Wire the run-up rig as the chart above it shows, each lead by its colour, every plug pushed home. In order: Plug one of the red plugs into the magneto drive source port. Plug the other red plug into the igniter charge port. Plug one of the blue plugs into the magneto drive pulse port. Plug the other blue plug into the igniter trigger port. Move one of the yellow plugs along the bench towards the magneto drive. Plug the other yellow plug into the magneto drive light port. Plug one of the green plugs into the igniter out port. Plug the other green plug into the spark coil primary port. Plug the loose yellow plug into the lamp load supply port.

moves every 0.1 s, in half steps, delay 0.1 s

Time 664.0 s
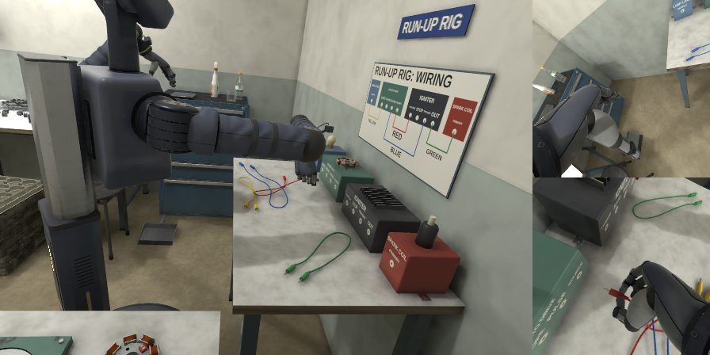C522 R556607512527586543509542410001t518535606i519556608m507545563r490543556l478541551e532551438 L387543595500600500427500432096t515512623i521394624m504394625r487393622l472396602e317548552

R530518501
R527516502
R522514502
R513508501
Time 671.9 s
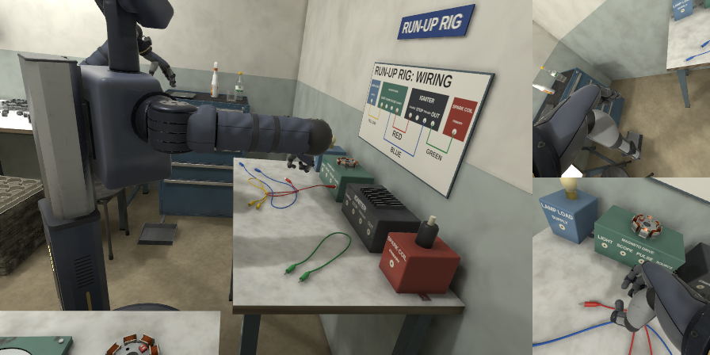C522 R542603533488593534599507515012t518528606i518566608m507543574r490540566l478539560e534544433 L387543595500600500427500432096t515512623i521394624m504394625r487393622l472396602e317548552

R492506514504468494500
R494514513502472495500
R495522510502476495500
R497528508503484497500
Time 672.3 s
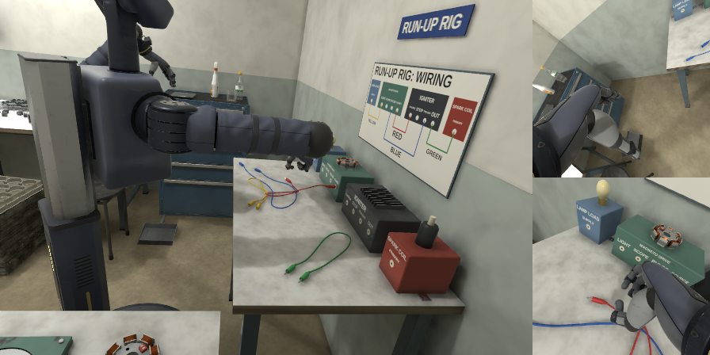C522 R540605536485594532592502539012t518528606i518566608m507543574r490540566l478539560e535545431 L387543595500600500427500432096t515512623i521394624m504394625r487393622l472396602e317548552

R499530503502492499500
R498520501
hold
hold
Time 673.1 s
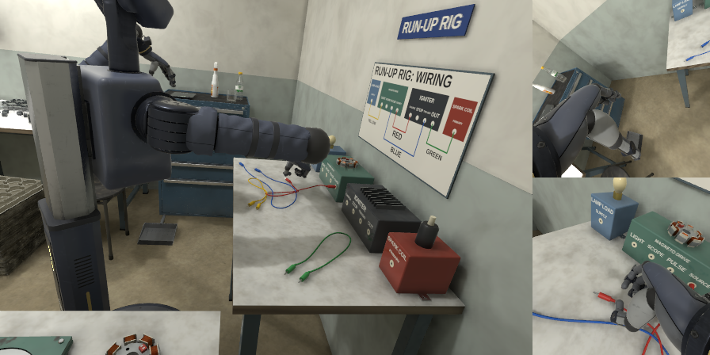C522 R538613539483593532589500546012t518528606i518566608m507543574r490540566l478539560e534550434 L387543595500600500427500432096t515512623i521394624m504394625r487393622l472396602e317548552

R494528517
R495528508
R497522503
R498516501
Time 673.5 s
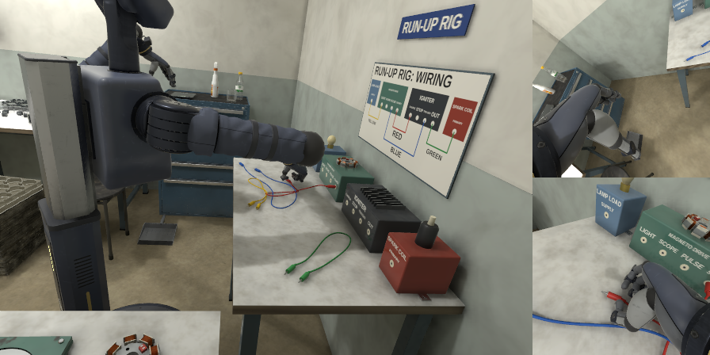C522 R537619543483593532589500546012t518528606i518566608m507543574r490540566l478539560e532554438 L387543595500600500427500432096t515512623i521394624m504394625r487393622l472396602e317548552

R500512500
hold
R500502500
hold
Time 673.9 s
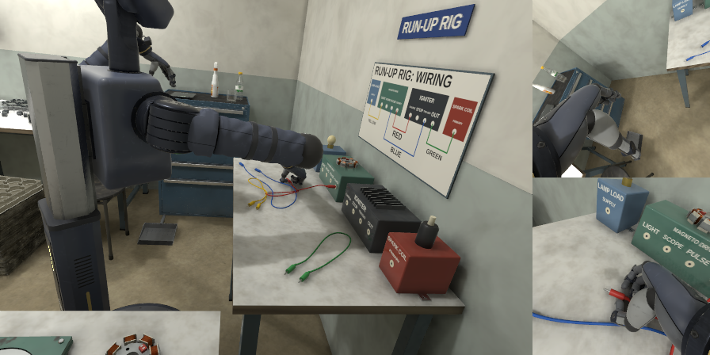C522 R537622543483593532589500546012t518528606i518566608m507543574r490540566l478539560e531555439 L387543595500600500427500432096t515512623i521394624m504394625r487393622l472396602e317548552

hold
hold
Rt500505500i500495500
hold
Ri500495500
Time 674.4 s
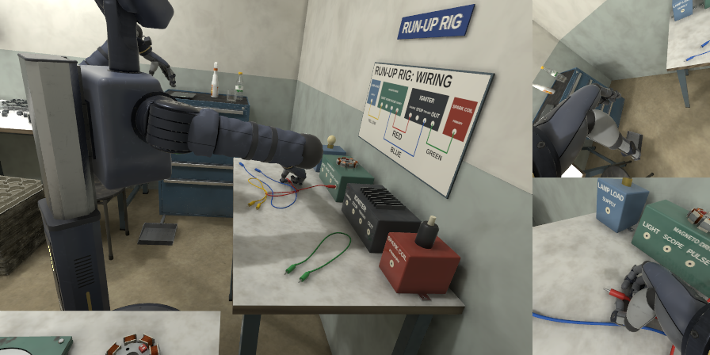C522 R536622543483593532589500546008t518531606i518563608m507543574r490540566l478539560e531555439 L387543595500600500427500432096t515512623i521394624m504394625r487393622l472396602e317548552

Ri501495500
Rt500501500i501495500
Rt500502500i501495500
Rt500503500i500495500
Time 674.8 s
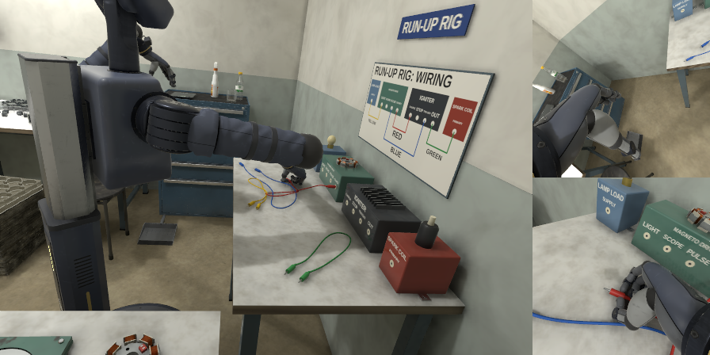C522 R536622543483593532589500546002t518533607i519558608m507543574r490540566l478539560e531555439 L387543595500600500427500432096t515512623i521394624m504394625r487393622l472396602e317548552

Rt500501499i500498499m500500499
Rt501506496i501494496m500500497r500501498l501501498
Rt501511493i502490493r500500497
R500496500m500500497r500500497l501500497
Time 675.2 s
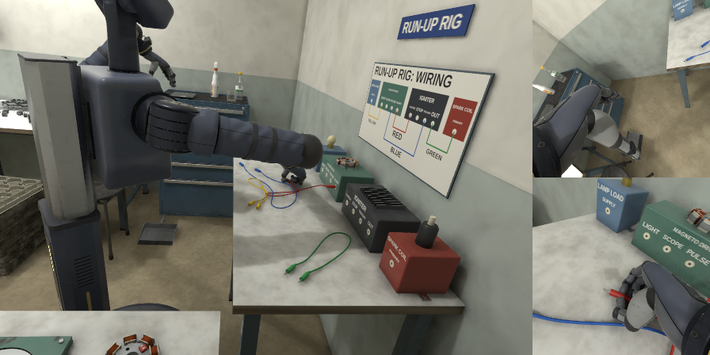C522 R537622543483593532589500546000t517534606i519556608m507543573r490540565l479539559e531555439 L387543595500600500427500432096t515512623i521394624m504394625r487393622l472396602e317548552

R500488500t501513494i502488493m500500497r500500497l500500498
R502478499t501511495i502490494m500500497r500500497l500500498
R502472499t500506497i500493496m500500497r500500497l501500498
R500468500m500500497r500500497l501501498
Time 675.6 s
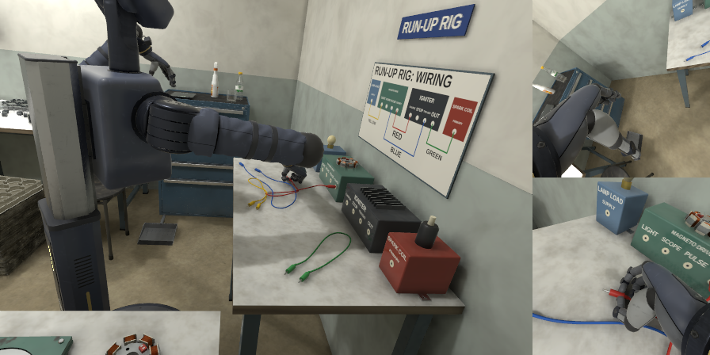C522 R537619543483593532589500546000t517535606i519556608m507544569r490540561l479540556e532553438 L387543595500600500427500432096t515512623i521394624m504394625r487393622l472396602e317548552

R498462501t501506497m500500497l500501498
R500468500m500500497r500501497l500500498
Rm500500497l500500498
R500496500
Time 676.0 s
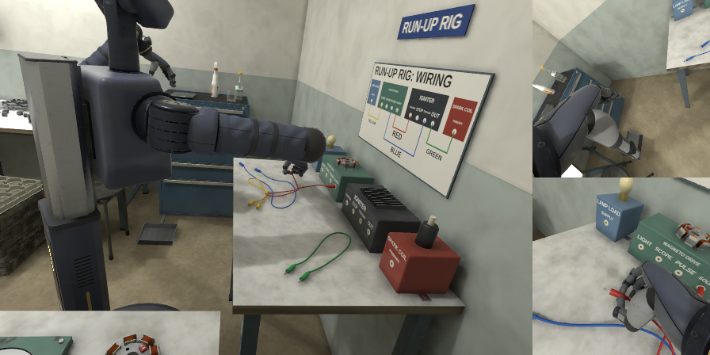C522 R537613543484593532589500546000t517535606i519556608m507544565r490540558l479541553e532550438 L387543595500600500427500432096t515512623i521394624m504394625r487393622l472396602e317548552

Rm500501499r499501499l500501499
hold
hold
R503478490500508500500t501507497m500501499r500502499l500501499
R507458480499518503500
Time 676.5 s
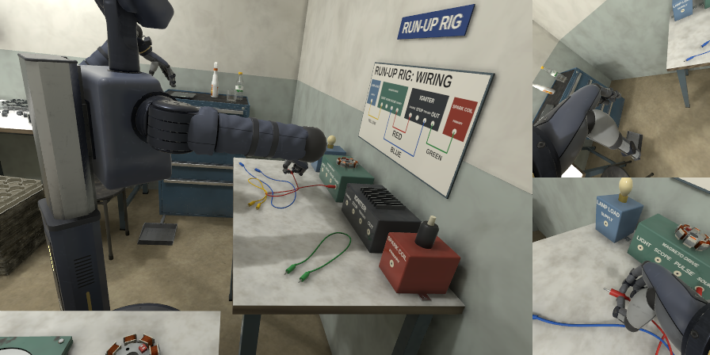C522 R537612543483593532589500546000t517535606i519555608m507544563r490542556l478541551e533550438 L387543595500600500427500432096t515512623i521394624m504394625r487393622l472396602e317548552

R513448473498524505500t501508496i502492496e507466484
R514450469496526506500t501509495i502491495
R513462467496528506500t501510495
R512478465496532506500t501511495i501490494
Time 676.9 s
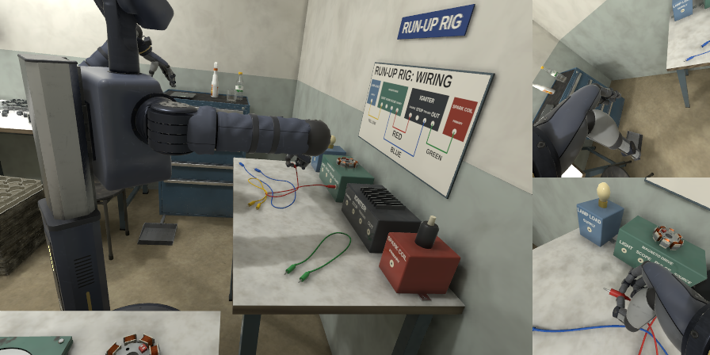C522 R539601537486593533596504528000t518535606i520555608m507545562r490543556l478542551e534543434 L387543595500600500427500432096t515512623i521394624m504394625r487393622l472396602e317548552

R513492461497534508500t502512494i502489493
R511498461497532508500
R511502461498532507500
R511502461498534507500
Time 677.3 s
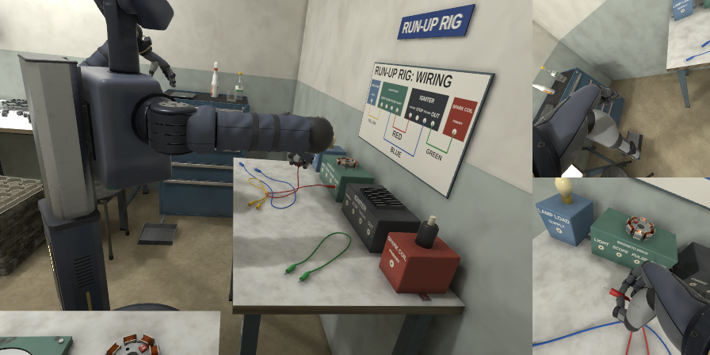C522 R542599530489593534599509506000t518535606i519555608m507545562r490543556l478542551e534542432 L387543595500600500427500432096t515512623i521394624m504394625r487393622l472396602e317548552

R513502461498534507500t501508496i502492495
R511502461499534509500t500507497i501493496
R510502460499534509500t500505498i501495497
R512502459501534508500
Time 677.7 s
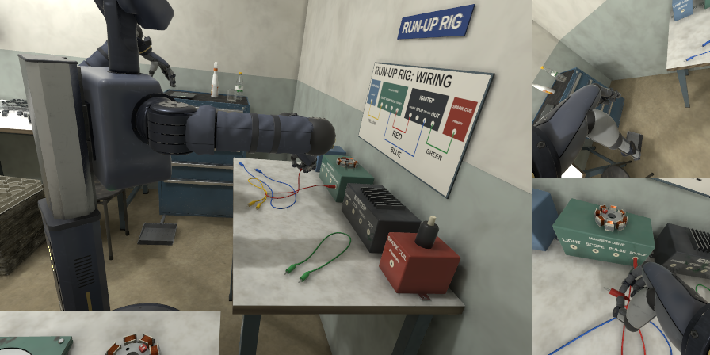C522 R544599521493593537597515480000t518535606i519555608m507545562r490543556l478542551e535542429 L387543595500600500427500432096t515512623i521394624m504394625r487393622l472396602e317548552

R513502461501534508500
R511502461500532506500i501494497
R511502461502532506500
R511500461503534507500
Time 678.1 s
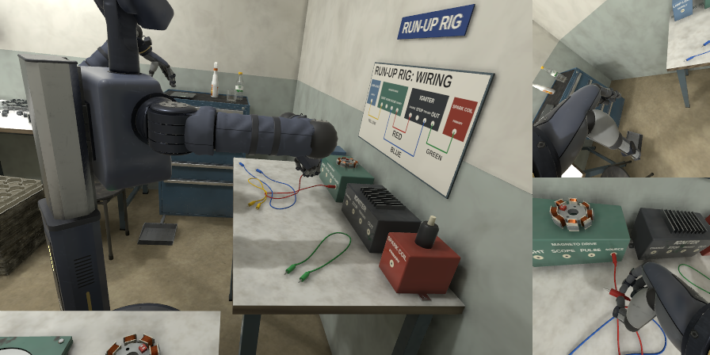C522 R547600512498592539588520456001t518535606i519556608m507545562r490543556l478542551e536543426 L387543595500600500427500432096t515512623i521394624m504394625r487393622l472396602e317548552

R512500459503534507500
R511502461503534507500
R511502461505534507500
R513502461504534505500
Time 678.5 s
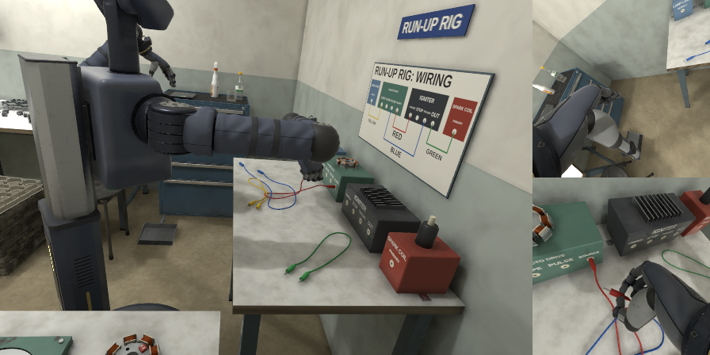C522 R550600504503591541572526436001t518535606i519556608m507545562r490543556l478542551e536544421 L387543595500600500427500432096t515512623i521394624m504394625r487393622l472396602e317548552

R510502460504534505500
R510500460507534506500
R511500461507534506500
R511502461506534504500
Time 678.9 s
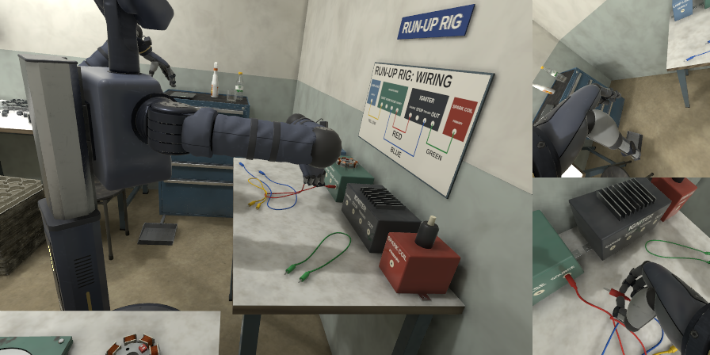C522 R553600494512589544549533419001t518535606i519556608m507545562r490543556l478542551e536545414 L387543595500600500427500432096t515512623i521394624m504394625r487393622l472396602e317548552

R511502461506534504500
R510502460506534504500
R511502461505532502500
R510504466507530502500
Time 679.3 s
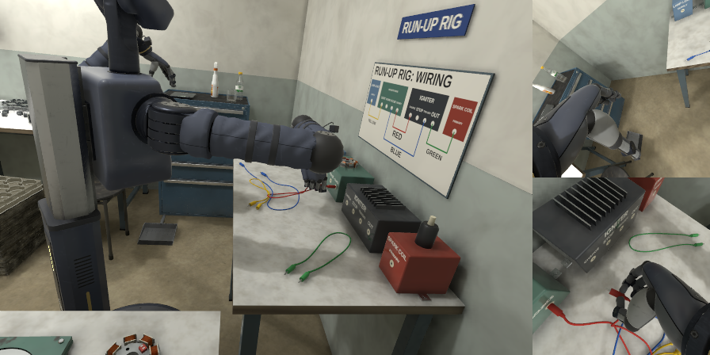C522 R555601486519588544528538412001t518535606i519556608m507545562r490543556l478542551e536546410 L387543595500600500427500432096t515512623i521394624m504394625r487393622l472396602e317548552

R515508473505524502500
R519514482503518501500
R522520491502510499500
R525526499502504499500e499504498
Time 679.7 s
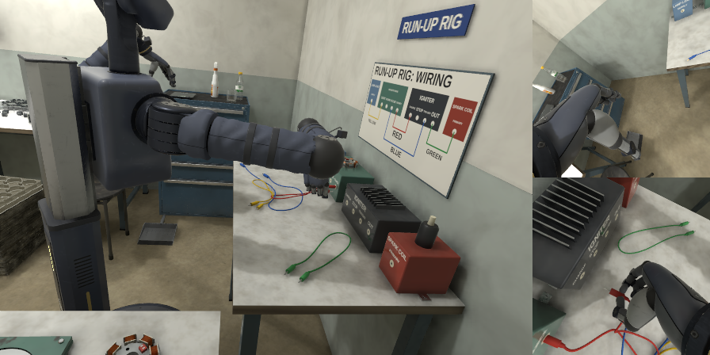C522 R559603480527586543511541410001t518535606i519556608m507545562r490543556l478542551e536548406 L387543595500600500427500432096t515512623i521394624m504394625r487393622l472396602e317548552

R526526501e500500506
R526526501
R524524501i502493496
R520520501
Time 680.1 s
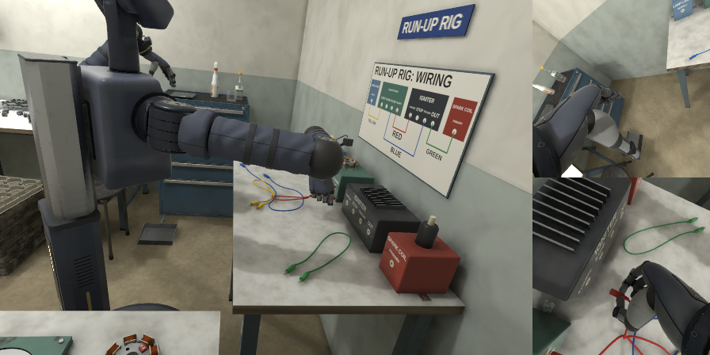C522 R564608480528586543509542410001t518535606i519556608m507545562r490543556l478542551e536549407 L387543595500600500427500432096t515512623i521394624m504394625r487393622l472396602e317548552

R511510502i501493496
hold
hold
hold
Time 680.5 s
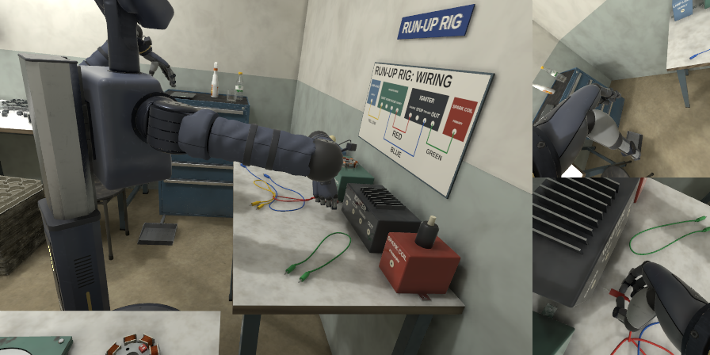C522 R567611481528586543509542410001t518534607i519555608m507545562r490543556l478542551e536550407 L387543595500600500427500432096t515512623i521394624m504394625r487393622l472396602e317548552

hold
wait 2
R504500499500496500500
R510500498500492500500
R514498499
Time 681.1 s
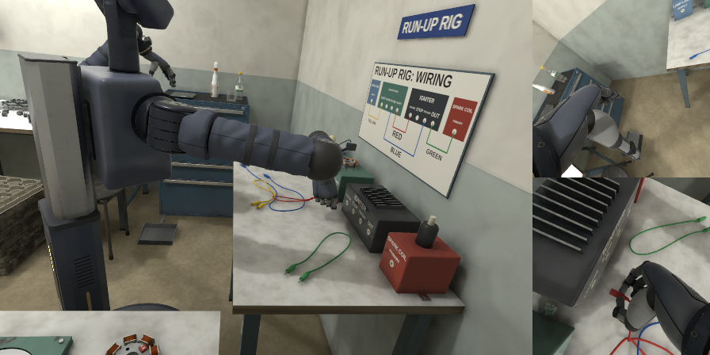C522 R567611481527586543510542410001t518534607i519555608m507545562r490543556l478542551e536550407 L387543595500600500427500432096t515512623i521394624m504394625r487393622l472396602e317548552

R515498501
R514500503
R511500502
R509500501
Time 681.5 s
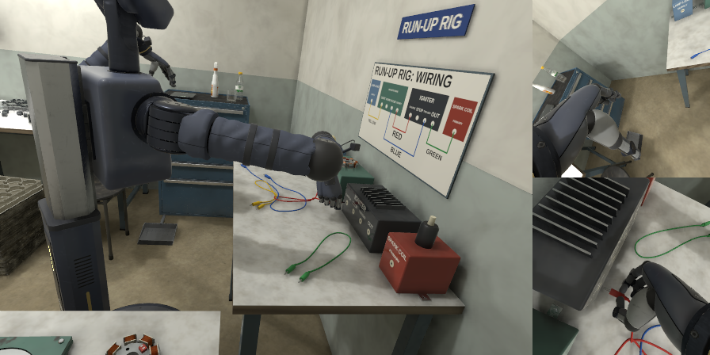C522 R570611481526586544512542410001t518534607i519555608m507545562r490543556l478542551e536549407 L387543595500600500427500432096t515512623i521394624m504394625r487393622l472396602e317548552

R509500501
R509500501
R509500501
hold
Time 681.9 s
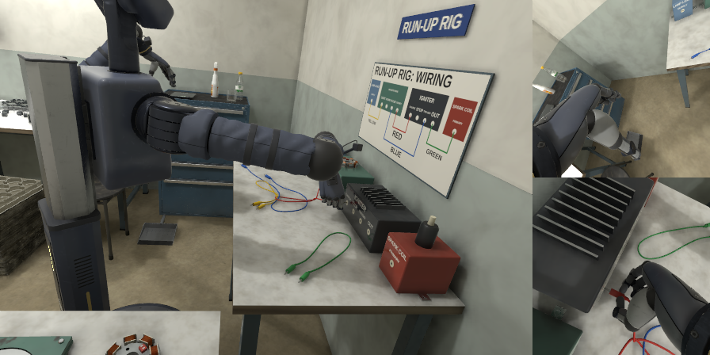C522 R573611481526586544513542410001t518534607i519555608m507545562r490543556l478542551e536550408 L387543595500600500427500432096t515512623i521394624m504394625r487393622l472396602e317548552

Rt501507497i502493495
Rt501508496i502492494
Rt501509496i502490494
Rt501512494i502487492m500500501
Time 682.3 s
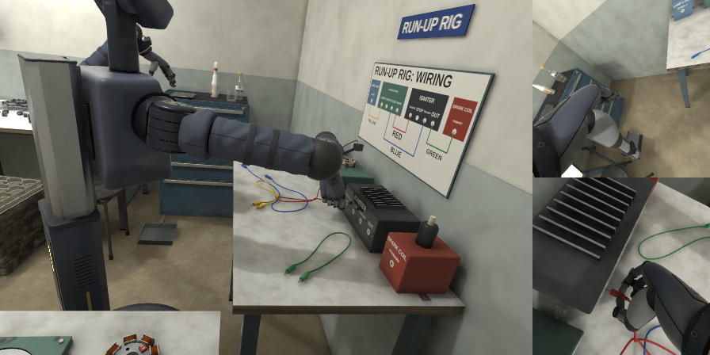C522 R573611481526586544512542410001t518535607i519556608m507545562r490543556l478542551e536550408 L387543595500600500427500432096t515512623i521394624m504394625r487393622l472396602e317548552

R504500500t502519489i503482487r500500501l501499501
R509500501t503521487i504481485
R511500502500498500500t503522487i504480485
R514500503r500500499
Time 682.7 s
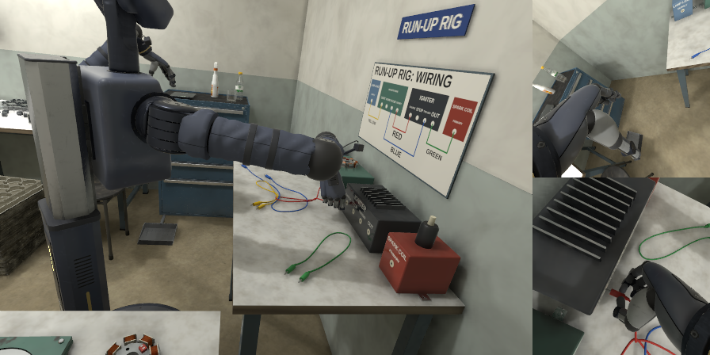C522 R573611481526586544513542410000t517535606i519556608m507545563r490543557l478541551e536550409 L386543595500600500427500432096t515512623i521394624m504394625r487393622l472396602e317548552

R515500505i505479484l500501499
R517500504m500500499
R519500504
R521500505
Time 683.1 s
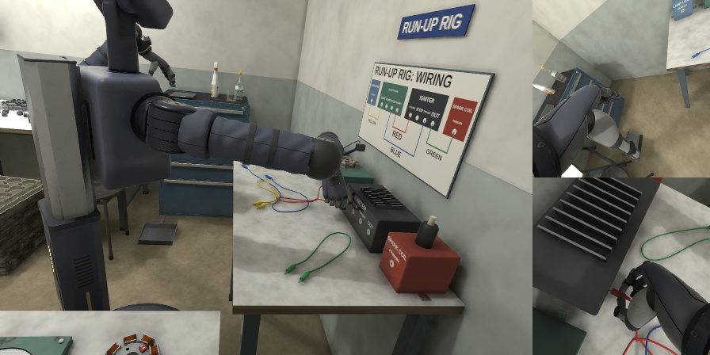C522 R575611482525586544513542410000t516536606i518556609m507545563r490543556l478542551e536550410 L386543595500600500427500432096t515512623i521394624m504394625r487393622l472396602e317548552

hold
R514502503
R511500500
hold
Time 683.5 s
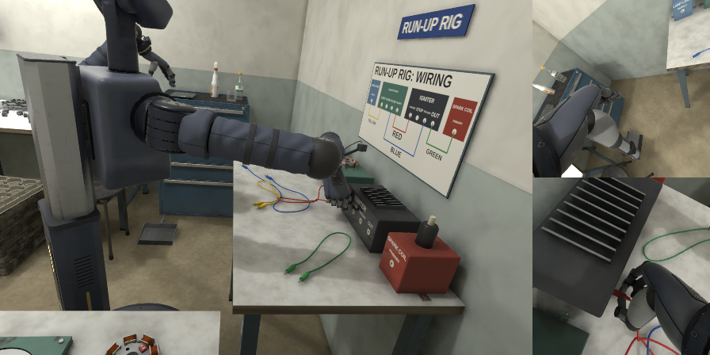C522 R576611482526586544513542410000t516536606i518556609m507545562r490543556l478542551e536550410 L386543595500600500427500432096t515512623i521394624m504394625r487393622l472396602e317548552

R511498500
R509498501
R504498499
R499498496
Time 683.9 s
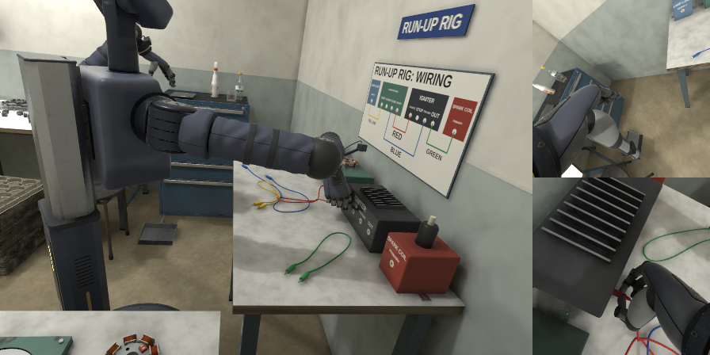C522 R576611482526586544513542410000t516536606i518556609m507545562r490543556l478542551e536550410 L386543595500600500427500432096t515512623i521394624m504394625r487393622l472396602e317548552

R495500498
R495500498
Rt505518489i505480484
Rt504519488
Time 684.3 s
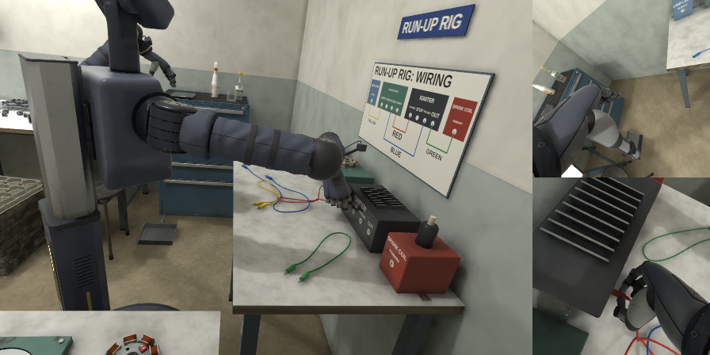C522 R576611482526586544513542410000t517536606i518556609m507545562r490543556l478542551e536550409 L387543595500600500427500432096t515512623i521394624m504394625r487393622l472396602e317548552

Rt504520487i505479483
hold
Rt503516491i504483488
Rt501506497i501494496
R497498499t500499500i500501500
R492486495t500498500i500502500
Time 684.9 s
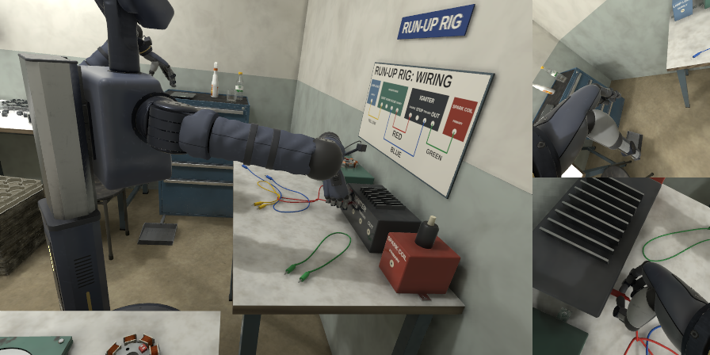C522 R576611482526586544513542410000t517535607i518556609m507545562r490543556l478542551e536550409 L387543595500600500427500432096t515512623i521394624m504394625r487393622l472396602e317548552

R480472488t500497500i500503500
R464460486499502498500t500496500i499504500
R447454491501504497500t500494500i499509499m500499505r500498504l500498503
R434454500t500496500i499507499m500498507r500499504l500499503
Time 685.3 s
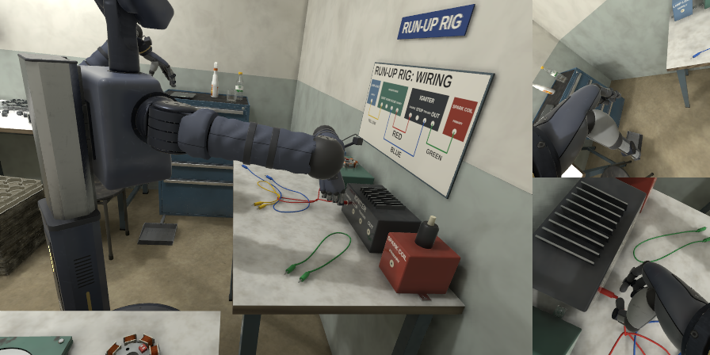C522 R568603479528586544512542410008t517530607i518562609m507545564r490542557l478542551e536547405 L387543595500600500427500432096t515512623i521394624m504394625r487393622l472396602e317548552

R429460511499498498500m500499508r500498507l501498506
R439474524497488499500m499500506l500499504
R451486534496478500500m499500504r500500503l500500503
R460498541493472498500m500500503r500500502l500500502
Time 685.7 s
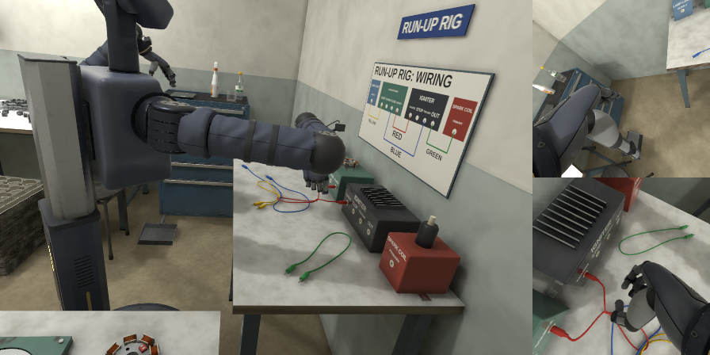C522 R556597483526586545518541411012t517528607i517566608m506544572r490540563l478540557e536545406 L387543595500600500427500432096t515512623i521394624m504394625r487393622l472396602e317548552

R464504544493468498500r500500502
R466504545493466498500r500500502
R467502547495466498500l501500501
R467504547495466498500r500500501
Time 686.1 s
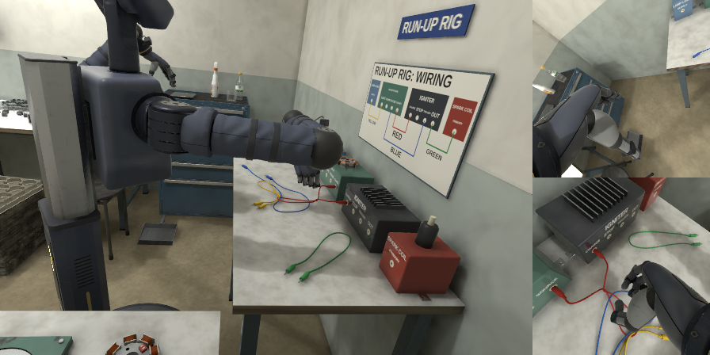C522 R547597493516588545540536416012t517528607i517566608m506544574r490541565l478540558e536545414 L387543595500600500427500432096t515512623i521394624m504394625r487393622l472396602e317548552

R466504545494466496500
R468504545494466496500l500499501
R469504547496466495500
R467504547496466495500
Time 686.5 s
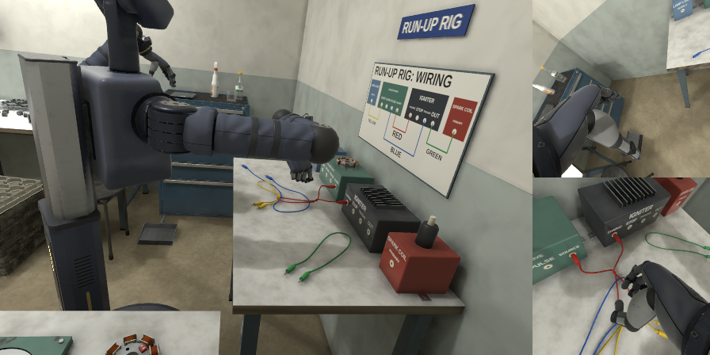C522 R540598503507589544562531428012t517528607i517566608m506544574r490540566l479539560e536545422 L387543595500600500427500432096t515512623i521394624m504394625r487393622l472396602e317548552

R466504545496466495500
R466504545496466495500e494490534
R467504547496466495500
R467504547498466494500
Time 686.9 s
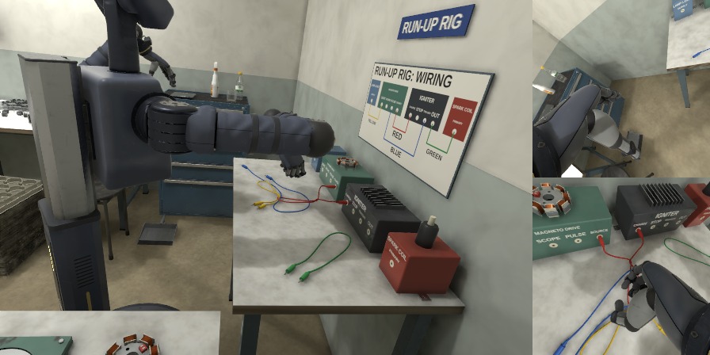C522 R532599513499591542580526446012t517528607i517566608m506544574r490540566l479539560e535544430 L387543595500600500427500432096t515512623i521394624m504394625r487393622l472396602e317548552

R466504545498466494500
R466502545498468494500
R466502545500468494500
R466504545500466494500
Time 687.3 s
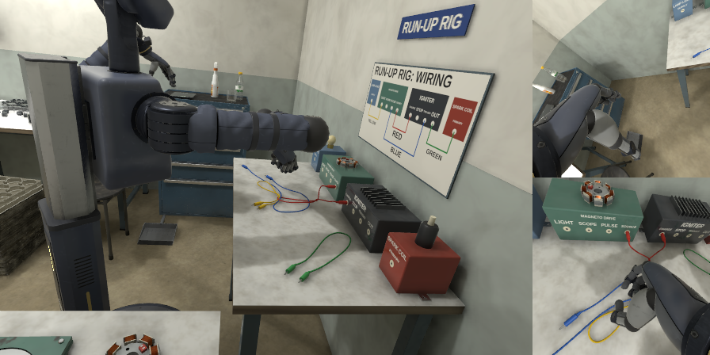C522 R523601525492592538593521470012t517528607i517566608m506544574r490540566l479539560e532543440 L387543595500600500427500432096t515512623i521394624m504394625r487393622l472396602e317548552

R467504547500466494500
R467504547500466494500
R466504545500466494500
R466504545502466493500
